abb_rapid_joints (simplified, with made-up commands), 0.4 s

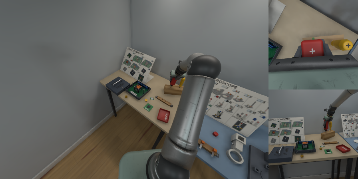R joints 28 40 3 84 9 31 -21, 670 -278 170, 43 -9 -90, -20 -98 0, 42. Torso joints 587. Head -5 46. Camera 13 143 740, 69 -6 -72, -8 -100 0
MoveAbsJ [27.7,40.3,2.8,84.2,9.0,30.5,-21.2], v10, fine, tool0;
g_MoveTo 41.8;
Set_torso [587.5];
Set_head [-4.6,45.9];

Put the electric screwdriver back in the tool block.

MoveAbsJ [27.6,40.5,2.7,84.0,8.9,30.7,-21.1], v10, fine, tool0;
g_MoveTo 65.8;
